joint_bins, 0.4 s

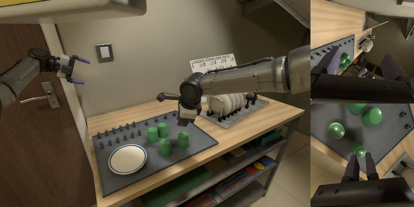R joints -18 56 -50 127 6 -52 147, 183 -231 144, 28 23 -93, 94 14 32, 18. L joints -33 0 25 136 69 -72 21, 277 248 310, 65 -61 -45, 24 -39 89, 94. Torso joints 623. Base. Camera -321 -274 474, 86 25 -45, 25 -97 -6

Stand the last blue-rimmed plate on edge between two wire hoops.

91 102 114 114 39 151 124 49 128 128 128 128 128 128 128 255 128 128 128 128
